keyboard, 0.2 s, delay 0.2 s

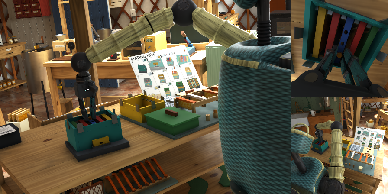R -301 518 1594, 0 100 0, -90 0 -43, 22. Base. Camera 654, -3 28 96, 99 10 0

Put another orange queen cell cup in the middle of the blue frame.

> d30 r16 w7 q1 z6
